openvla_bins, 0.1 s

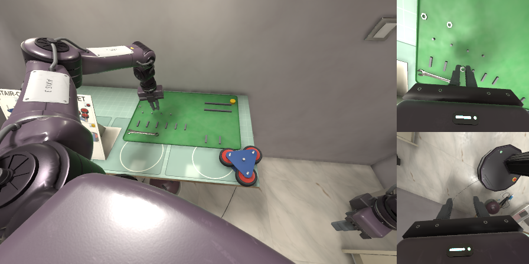R 410 248 438, 0 58 81, -91 34 -25, 50. L -220 -127 811, 0 59 81, 99 -12 8, 12. Base. Head 30 54. Camera 1475, 0 -59 -81

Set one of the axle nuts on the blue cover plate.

128 128 128 128 128 128 116 128 128 128 128 128 128 1 128 136 117 128 128
